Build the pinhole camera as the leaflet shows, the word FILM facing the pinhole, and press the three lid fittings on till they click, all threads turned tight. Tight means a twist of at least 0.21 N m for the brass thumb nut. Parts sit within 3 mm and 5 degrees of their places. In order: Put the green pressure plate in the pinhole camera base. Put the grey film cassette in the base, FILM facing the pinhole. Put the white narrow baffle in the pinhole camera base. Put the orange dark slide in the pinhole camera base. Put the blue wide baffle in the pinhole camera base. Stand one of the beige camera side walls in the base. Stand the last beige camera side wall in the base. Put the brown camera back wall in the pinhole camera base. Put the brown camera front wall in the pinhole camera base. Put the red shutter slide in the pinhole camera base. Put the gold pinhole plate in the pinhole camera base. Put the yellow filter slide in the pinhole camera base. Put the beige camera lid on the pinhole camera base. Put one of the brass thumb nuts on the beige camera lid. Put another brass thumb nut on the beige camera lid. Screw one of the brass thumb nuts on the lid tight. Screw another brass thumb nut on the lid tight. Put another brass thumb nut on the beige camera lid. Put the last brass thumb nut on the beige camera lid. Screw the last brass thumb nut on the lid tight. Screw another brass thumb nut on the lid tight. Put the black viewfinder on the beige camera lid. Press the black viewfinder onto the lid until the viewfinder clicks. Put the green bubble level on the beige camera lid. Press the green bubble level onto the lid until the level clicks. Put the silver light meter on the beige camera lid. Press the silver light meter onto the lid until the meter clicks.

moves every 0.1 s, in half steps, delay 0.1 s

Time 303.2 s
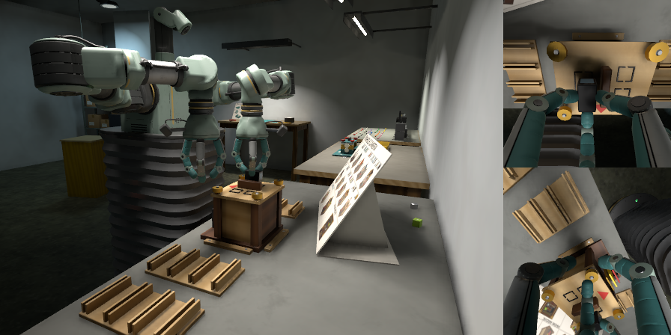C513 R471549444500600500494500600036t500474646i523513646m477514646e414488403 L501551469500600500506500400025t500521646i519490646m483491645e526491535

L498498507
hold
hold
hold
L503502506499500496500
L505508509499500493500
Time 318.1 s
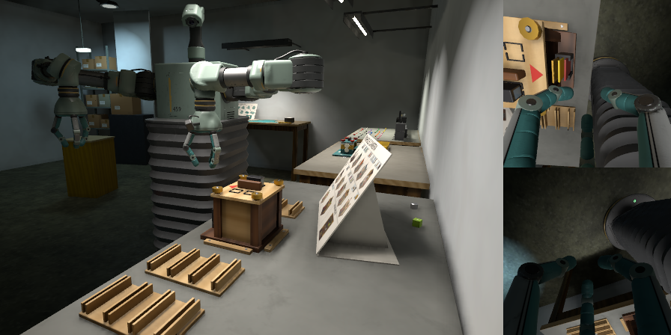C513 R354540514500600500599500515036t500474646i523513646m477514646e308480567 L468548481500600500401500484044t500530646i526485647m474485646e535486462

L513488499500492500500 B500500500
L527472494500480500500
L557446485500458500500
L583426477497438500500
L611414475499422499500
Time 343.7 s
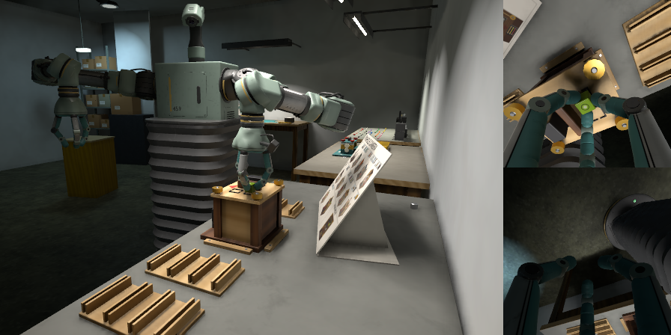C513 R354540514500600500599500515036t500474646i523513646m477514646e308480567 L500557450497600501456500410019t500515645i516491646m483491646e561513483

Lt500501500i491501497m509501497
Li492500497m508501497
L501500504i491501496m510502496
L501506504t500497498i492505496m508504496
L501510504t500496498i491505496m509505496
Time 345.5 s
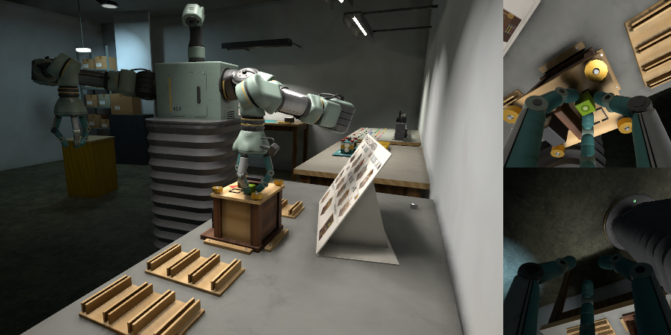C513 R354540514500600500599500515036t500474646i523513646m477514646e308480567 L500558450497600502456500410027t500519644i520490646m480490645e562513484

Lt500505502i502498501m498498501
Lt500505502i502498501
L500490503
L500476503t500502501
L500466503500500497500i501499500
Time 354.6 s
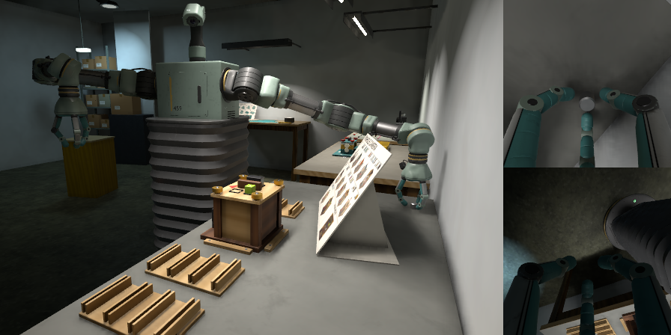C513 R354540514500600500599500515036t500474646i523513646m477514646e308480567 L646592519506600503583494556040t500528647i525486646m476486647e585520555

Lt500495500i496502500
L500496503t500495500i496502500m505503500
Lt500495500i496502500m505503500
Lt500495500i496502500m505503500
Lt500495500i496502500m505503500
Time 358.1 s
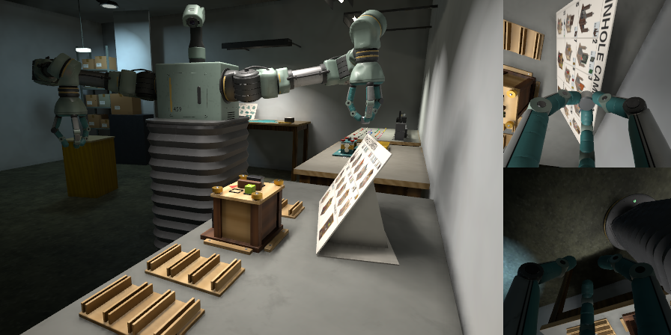C513 R354540514500600500599500515036t500474646i523513646m477514646e308480567 L584514482507600502592493540017t500517646i515491646m486492646e589476548

L347488454499512501500
L346500455500514503500
L351510458500514503500
L385512471
L424512483499506501500
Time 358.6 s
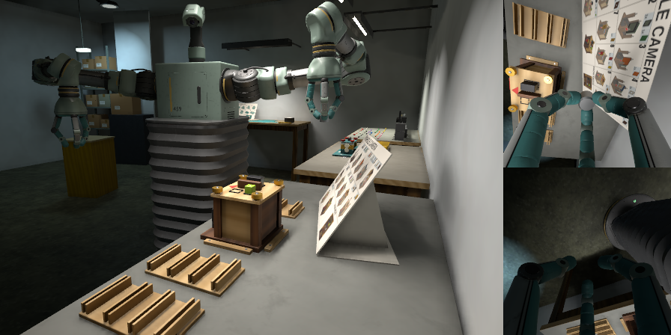C513 R354540514500600500599500515036t500474646i523513646m477514646e308480567 L548513471507600501595493530017t500517646i515491646m486492646e586478525

L455508493
L466506496499504501500t500484493i482510490m518514488e485536449
L468506495501504501500t500485492i483510490
L466508493
L465508492500504500500m518513488
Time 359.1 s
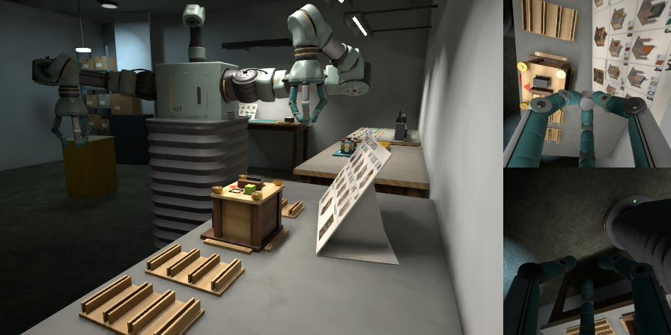C513 R354540514500600500599500515036t500474646i523513646m477514646e308480567 L538515468506600500596494527018t500517646i515491646m486492646e583486511

L465508492
L455510490500504500500
Re501500499 L423528482500508500500e461510432
Re501502499 L389548475500512500500e444514408
L367566469500514500500e429514394
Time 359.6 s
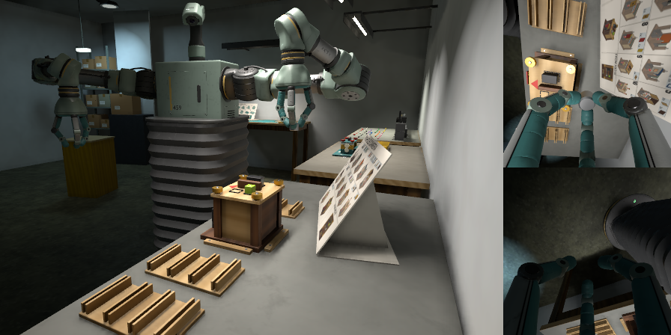C513 R354540514500600500599500515036t500474646i523513646m477514646e308479567 L528519465506600501597494523018t500517646i515491646m486492646e578490501

L361580466500516500500t500484492e421524395
L372592469500514500500t500482491i480512488m521514486
L385604474499516501500t500480489i478513485m524516483
L403614478499514501500t500479488i476514484m525517482
L423610482500514503500
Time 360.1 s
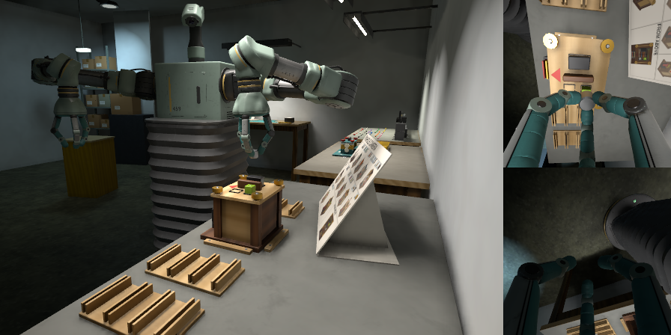C513 R354540514500600500599500515036t500474646i523513646m477514646e308479567 L500538458507600500599493512018t500517646i515491646m486492646e562496481

L447590487501510501500
L466562493500508500500
L483532497t500480489i477514485
L494512500499502501500t500485493i484510491m518513489
L500500503
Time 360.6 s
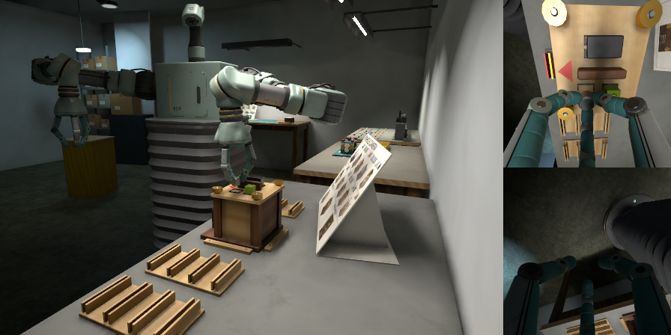C513 R354540514500600500599500515036t500474646i523513646m477514646e308479567 L490554455507600500600493506017t500517646i515491646m486492646e553507475

hold
hold
L503502503499500499500
L504508504
L504514504
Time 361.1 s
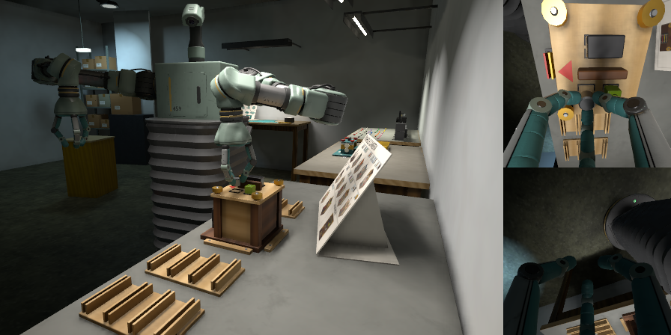C513 R354540514500600500599500515036t500474646i523513646m477514646e308479567 L491554455506600499600494506018t500517646i515491646m486492647e553507475

L504516504
hold
L500504503
hold
hold
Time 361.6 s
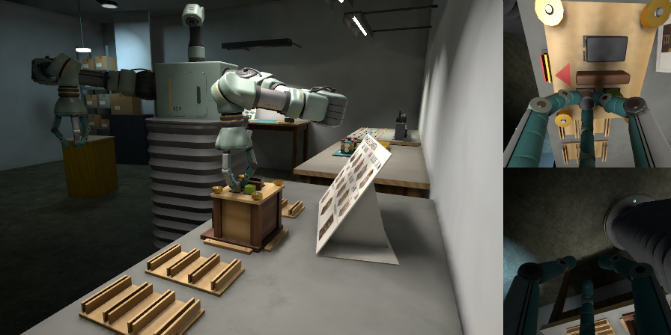C513 R354540514500600500599500515036t500474646i523513646m477514646e308479567 L491557455507600499600493506018t500517646i515491646m486492647e554508476

hold
hold
L501498504
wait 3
L500504500499500501500
L500508500
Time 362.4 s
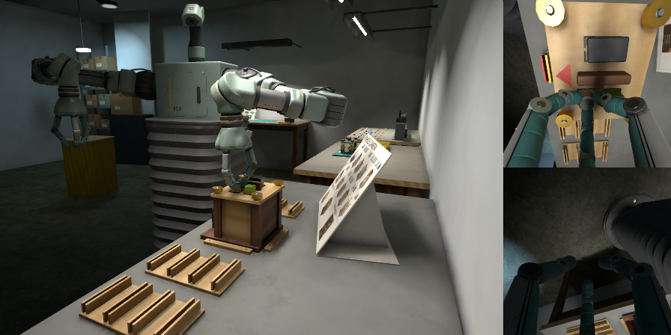C513 R354540514500600500599500515036t500474646i523513646m477514646e308479567 L491557456507600499600493506018t500517646i515491646m486492647e554508476

L500508500
Li484511490m518513488
L501502501t500482491i482512488m521514486
Lt500480490i479514487m523515484
Lt500478488i477515484m525516482
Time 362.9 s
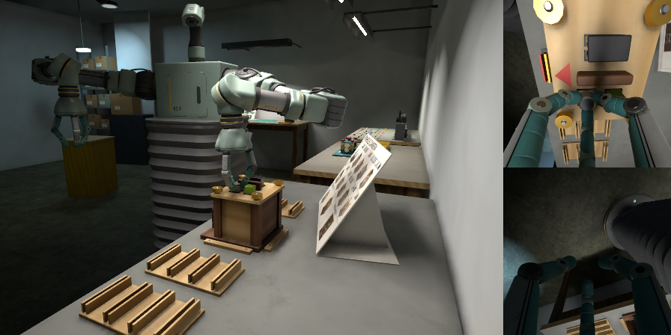C513 R354540514500600500599500515036t500474646i523513646m477514646e308479567 L491558455506600498600494506018t500517646i515491646m486492646e554509476

Lt500483491i482511489m520513487
Lt500494498i494504497m507505497
Lt500501500i501500500m499500500
Lt500502500i502499500m498499500
Lt500503500i502498500m497498500
Lt500504500i503498500m497498500
Lt500506500i506496501m493496500
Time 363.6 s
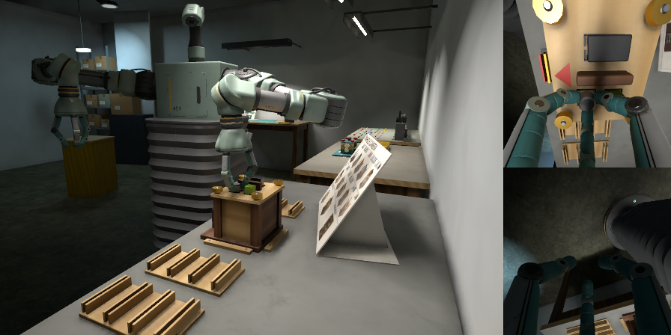C513 R354540514500600500599500515036t500474646i523513646m477514646e308480567 L491558455506600498600494506023t500520647i518490646m484491647e554509476

Li504498501m495497500
hold
Lt500503500
L501494501t500503501
L501480501
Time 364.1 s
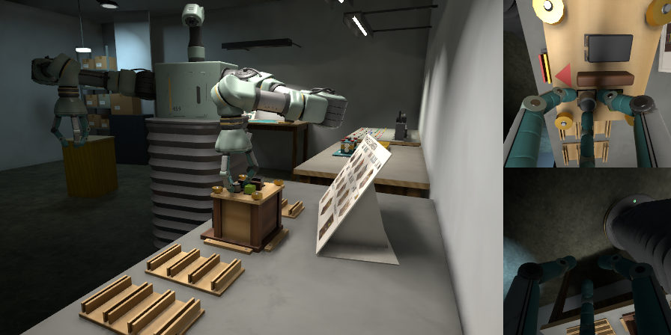C513 R354540514500600500599500515036t500474646i523513646m477514646e308479567 L491558455506600498600494506034t500524646i522487647m478488647e554509476

L501468501499500501500t500503501
L503466503501500507500
L505476506502500511500t500500499
L504488504502500511500t500499500
L504494504
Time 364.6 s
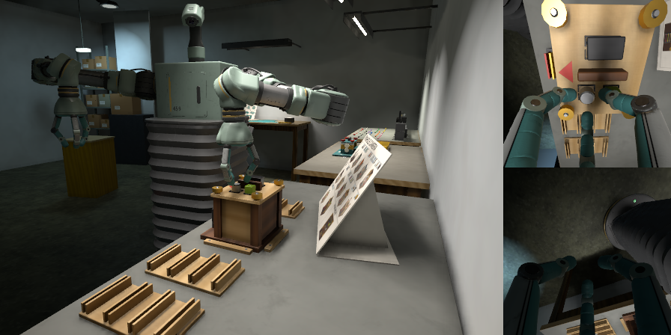C513 R354540514500600500599500515036t500474646i523513646m477514646e308479567 L491553456502600499600498506036t500527647i522487647m478487647e555507476

Lt500499500
hold
hold
Lt500495500i495503500m505502500
hold
Lt500495500m505503500
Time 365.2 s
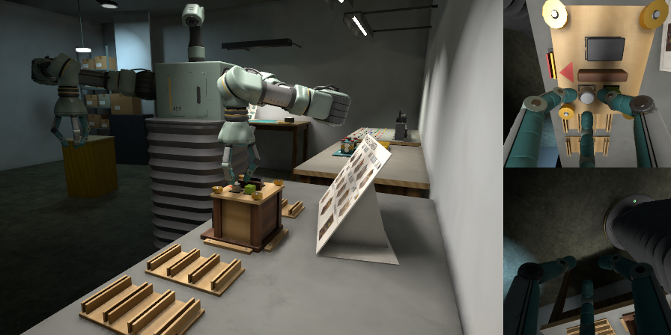C513 R354540514500600500599500515036t500474646i523513646m477514646e308479567 L491553456500600499600500506031t500523647i520488647m480488647e557508478

Lt500495500i495503500m505503500
Lt500495500i495503500m505503500
Lt500495500i495503500m505503500
Lt500495500i495503500m505503500
Lt500495500i495503500m505503500
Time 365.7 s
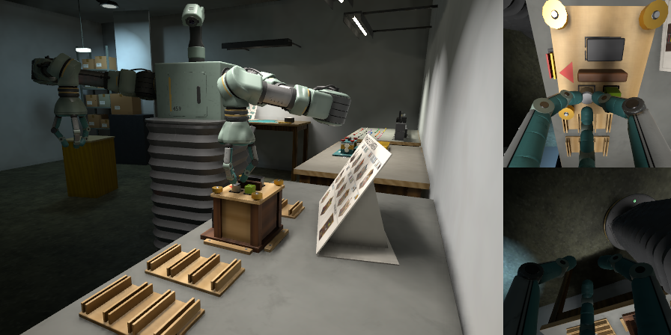C513 R354540514500600500599500515036t500474646i523513646m477514646e308479567 L491553456500600499600500506015t500516647i513492647m487492647e557508478

Lt500495500i495503500m505503500
Lt500495500i495503500m505503500
Lt500495500i495503500m505503500
Lt500495500i495503499m505503499
L500502503t500498500i498501499m502502499
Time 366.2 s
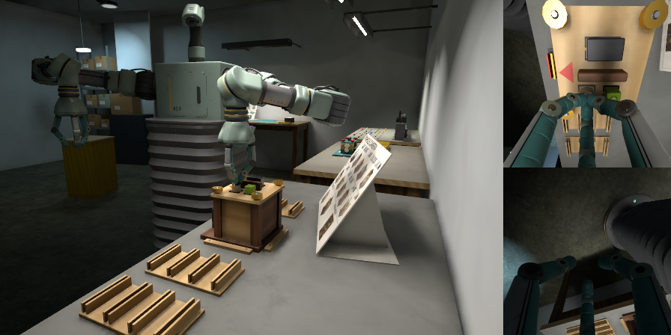C513 R354540514500600500599500515036t500474646i523513646m477514646e308479567 L491553456500600499600500506001t500509647i507496648m493496648e557508478

L499508501501500501500t500495498i493504496m507504496
L499516501
L499520501
L500528503t500488493i484509490m516509490
L500532503t500481488i475514482m524514482
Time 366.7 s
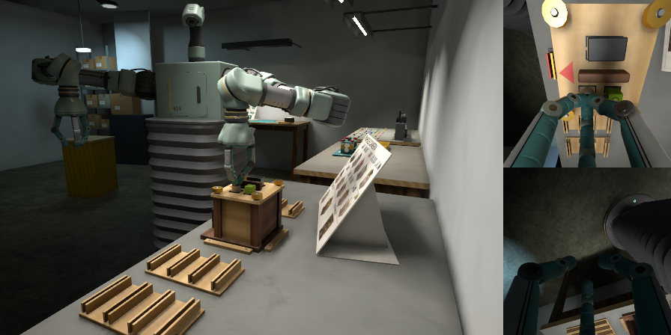C513 R354540514500600500599500515036t500474646i523513646m477514646e308479567 L491554456500600499600500506000t500508647i506497647m494497647e557508478

L501536501t500478486i472516478m528516478
hold
hold
hold
L504518502
L501500499
